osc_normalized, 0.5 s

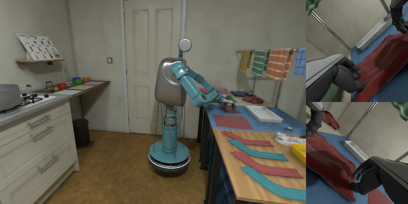R 555 -100 801, 27 1 -96, 96 4 27, 19, tips 15 30 124, 21 63 125, 4 64 125. L 546 107 800, 27 1 -96, -96 -4 -27, 18, tips 15 -30 124, 21 -64 125, 4 -63 125. Base. Camera 121 -1649 1322, -18 94 -29, 98 18 0

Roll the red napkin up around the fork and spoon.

[0.072, -0.004, -0.002, 0.000, 0.000, 0.000, 0.61, 0.000, 0.000, 0.000, 0.000, 0.000, 0.000, 0.000, 0.000, 0.000, 0.075, 0.006, -0.001, 0.000, 0.000, 0.000, 0.61, 0.000, -0.002, 0.006, 0.000, 0.000, 0.000, 0.000, 0.000, 0.000, 0.000, 0.000, 0.000]
